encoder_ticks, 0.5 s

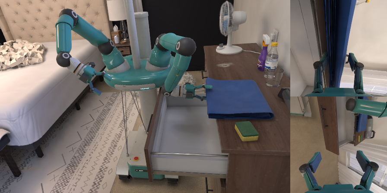R joints 0 37 95 33 57 -20, 514 -54 1024, -6 73 -68, 2 68 73, 96. L joints 21 67 130 -106 110 107, 319 456 874, 1 100 -9, 0 9 100, 58. Torso joints 583. Camera 1422 364 1480, -85 -21 -48, -18 98 -12
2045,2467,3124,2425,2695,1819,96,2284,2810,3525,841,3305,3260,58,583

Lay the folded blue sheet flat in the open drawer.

1965,2606,3136,2637,2605,1870,96,2253,2805,3538,869,3284,3269,45,584
